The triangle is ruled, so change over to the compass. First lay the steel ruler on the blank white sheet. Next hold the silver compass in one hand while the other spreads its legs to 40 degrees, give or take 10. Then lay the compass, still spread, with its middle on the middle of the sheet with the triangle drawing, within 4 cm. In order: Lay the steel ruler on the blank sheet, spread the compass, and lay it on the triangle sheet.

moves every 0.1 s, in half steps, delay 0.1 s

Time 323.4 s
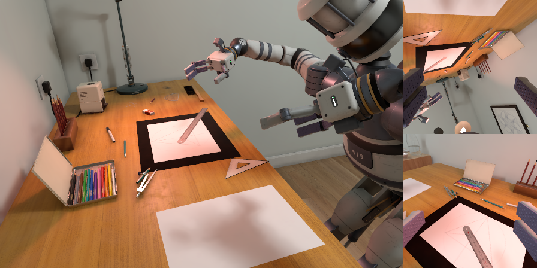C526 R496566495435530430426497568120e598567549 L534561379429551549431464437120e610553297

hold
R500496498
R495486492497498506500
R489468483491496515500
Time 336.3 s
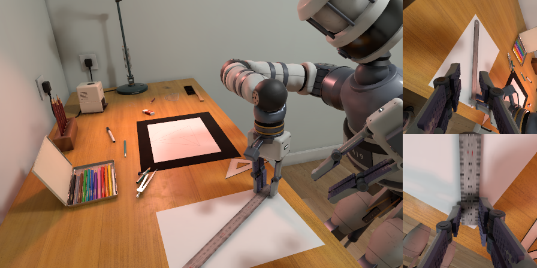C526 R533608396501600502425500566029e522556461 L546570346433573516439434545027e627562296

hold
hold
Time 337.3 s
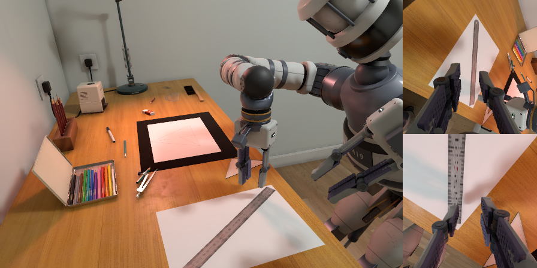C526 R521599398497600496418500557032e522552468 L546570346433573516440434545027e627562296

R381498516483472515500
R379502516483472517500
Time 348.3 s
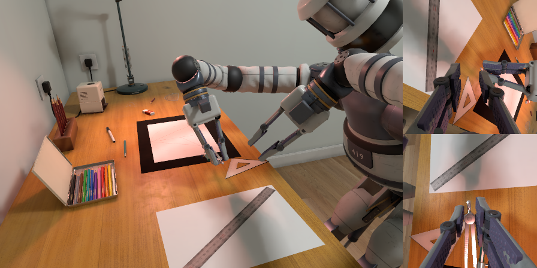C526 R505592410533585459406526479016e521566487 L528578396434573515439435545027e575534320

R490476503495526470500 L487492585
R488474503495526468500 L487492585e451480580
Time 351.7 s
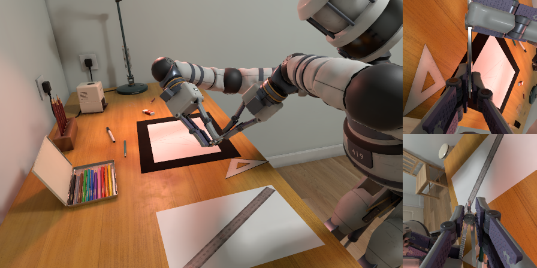C526 R500581412548559435428568509016e521569490 L515583426442574535442433545003e559538337

L513480485523526482500
L511482485521524482500
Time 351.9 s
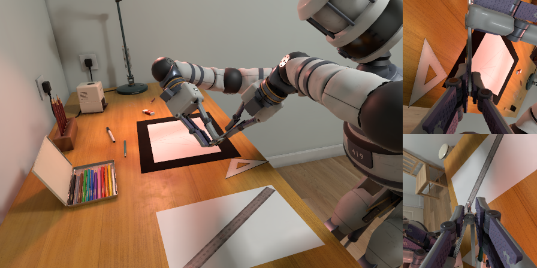C526 R500581411548560435428569510016e521569490 L517581424451574546442433545003e561543330

L507486487517518487500
L505488492511512491500
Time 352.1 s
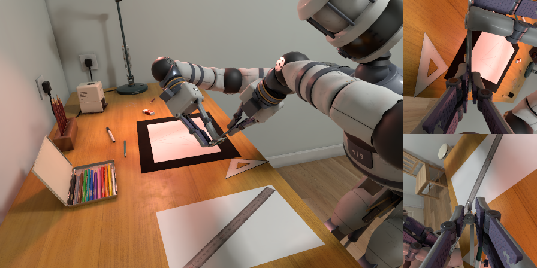C526 R500581411548560435428569510016e521568490 L518579423460573555441433545003e562546326

L504494496506504496500
hold
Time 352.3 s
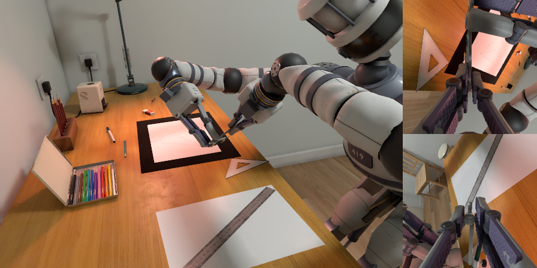C526 R500581411548560436428569510016e521568490 L518578422464572559441433545003e562548325

hold
R498500502496496502500 L502498496504504498500
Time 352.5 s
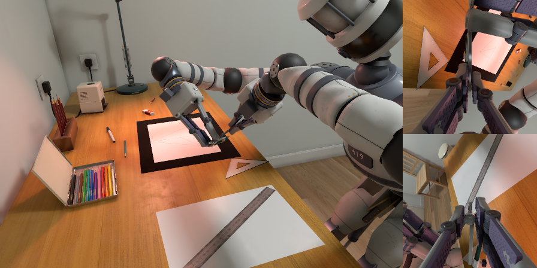C526 R500581411548560436428569510016e521568490 L518578422464571560441433545003e562548325

R500500500494494504500 L503494492507508493500
R500500500493490507500 L503492490509510493500
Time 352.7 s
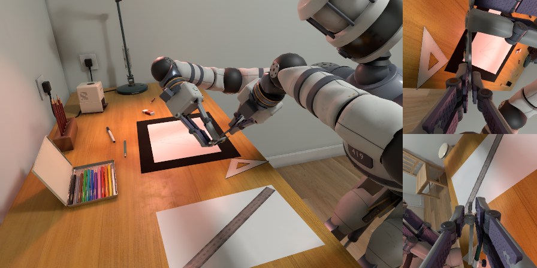C526 R500581412548559435427568508016e521569490 L518578422466571562442432545003e563549324

R500500500491488509500 L501492492507506493500
R500500502491490507500 L502496496504504498500
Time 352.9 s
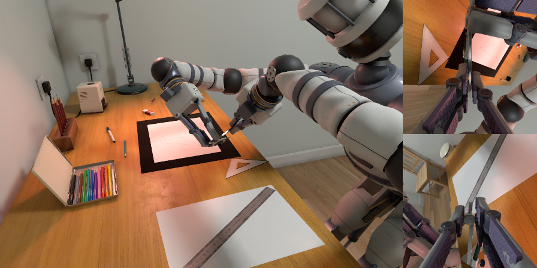C526 R500581411549559435426567504016e521569489 L518577421470569565442432545003e563551323

R500500502494492504500 L500498498500500498514
hold
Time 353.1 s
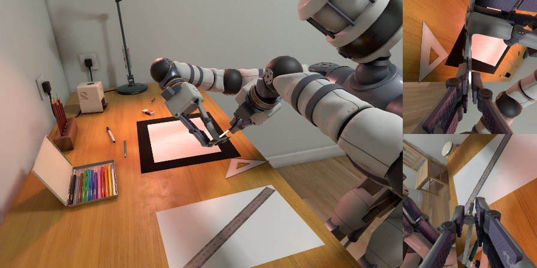C526 R500581411550558435424565500015e521569489 L518577421472569567441433545003e563552323

hold
hold
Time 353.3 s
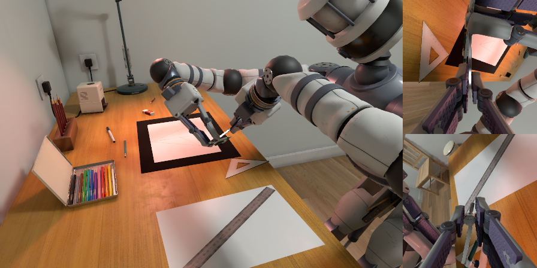C526 R500580411550558435424565499015e521569489 L518577421472569566441433545004e563551323

hold
R500500500
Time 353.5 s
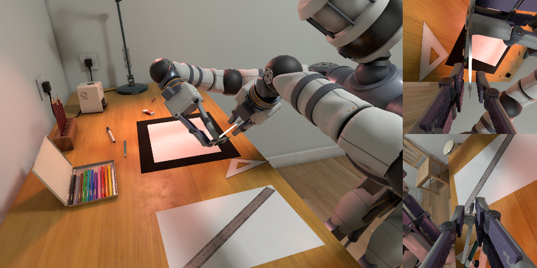C526 R500581412550558436424565498015e521569489 L518576421471569566441433545020e563551323

L500498498
L505486488
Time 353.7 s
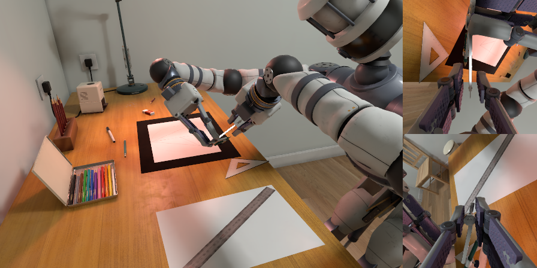C526 R500581412550558436424565498015e521569489 L518576420471570566441433545020e563551323

L512472473
L520456456
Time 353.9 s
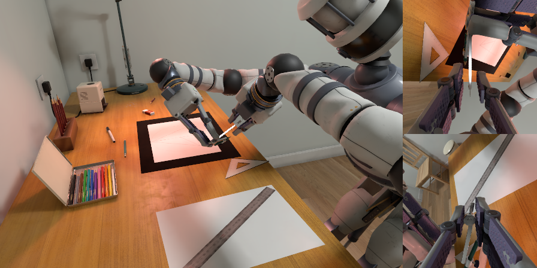C526 R500581412550558436424565498015e521569489 L519574418471569566441433545020e565551321

L522448450
L520452454
